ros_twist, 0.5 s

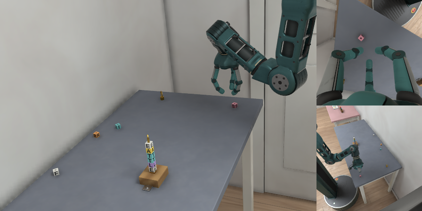R 366 -77 91, 0 1 -100, -20 98 1, 34, tips 0 -25 152, 22 13 152, -22 13 152. Camera -310 957 644, 64 -63 -43, -73 -67 -12

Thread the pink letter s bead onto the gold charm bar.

twist: {linear: {x: 0.004, y: -0.060, z: -0.086}, angular: {x: 0.01, y: 0.00, z: -0.42}}
gripper: {position: 0.034}
thumb: {thumb_x: 0.000, thumb_y: 0.000, thumb_z: 0.000}
index: {index_x: 0.000, index_y: 0.000, index_z: 0.000}
middle: {middle_x: 0.000, middle_y: 0.000, middle_z: 0.000}
